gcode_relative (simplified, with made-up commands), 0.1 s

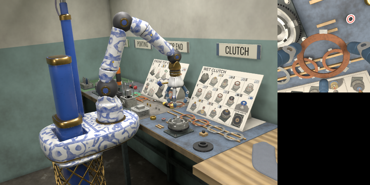R 408 -120 127, 0 0 -100, 73 68 1, 83, tips 0 -48 147, 44 25 146, -43 25 147. Base. Camera -453 -1221 580, 48 84 -27, 86 -51 -8

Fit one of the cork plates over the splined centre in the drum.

G91 G1 X-10.7 Y-15.8 Z0.6 A0.0 B-0.2 C-2.3 S68.4
